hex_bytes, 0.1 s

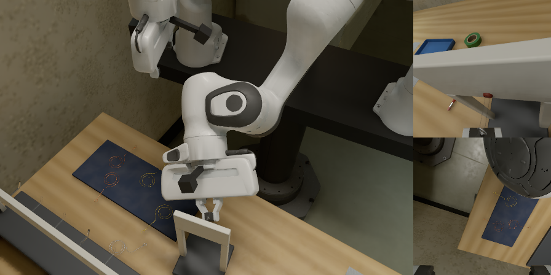R -98 520 620, 3 100 -5, -21 -4 -98, 80. L 4 689 339, 7 51 -85, -92 37 15, 1. Camera 851, 0 79 61, 100 1 0

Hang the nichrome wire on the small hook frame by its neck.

8008008008008008000008047F880C81D8267F6EFF
